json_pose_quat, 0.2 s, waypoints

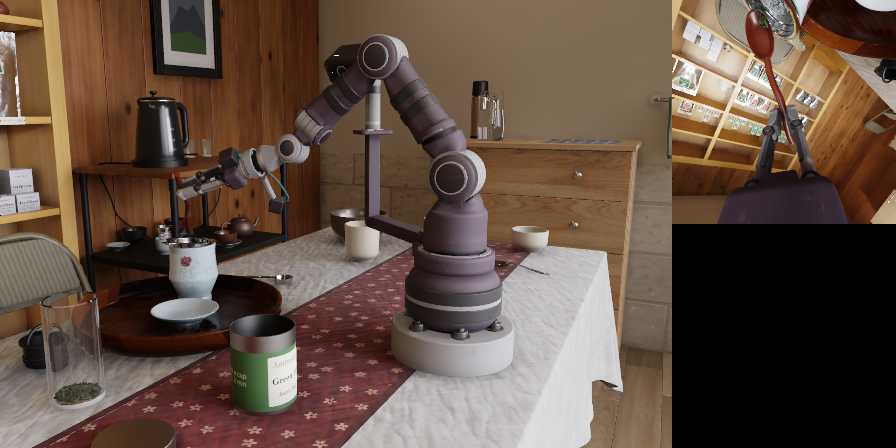R 345 -250 220, 81 -49 -34, 17 73 -66, 8. Camera 380 727 339, -27 -94 -19, -96 28 0
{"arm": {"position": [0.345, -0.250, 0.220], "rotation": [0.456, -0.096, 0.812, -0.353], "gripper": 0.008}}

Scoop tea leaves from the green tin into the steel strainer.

{"arm": {"position": [0.342, -0.258, 0.226], "rotation": [0.494, 0.041, 0.785, -0.372], "gripper": 0.000}}
